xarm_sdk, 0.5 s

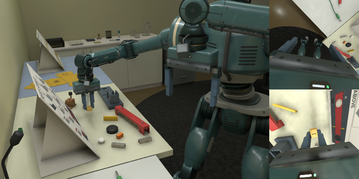R 359 -523 51, 1 0 -100, 91 -41 1, 23. L 470 27 275, 0 0 -100, 0 -100 0, 110. Base. Camera 995 284 524, -71 -60 -37, -63 78 -4
right.set_servo_cartesian([358.5, -523.0, 51.1, 179.3, -0.2, 65.7])
right.set_gripper_position(177)
left.set_servo_cartesian([470.2, 26.9, 274.5, -180.0, 0.0, 0.0])
left.set_gripper_position(850)
base.move(0.0, 0.0, 0.0)

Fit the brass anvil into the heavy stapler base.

right.set_servo_cartesian([271.2, -576.8, 71.2, 179.5, -0.3, 63.4])
right.set_gripper_position(130)
left.set_servo_cartesian([470.0, 26.8, 275.0, -180.0, 0.0, 0.0])
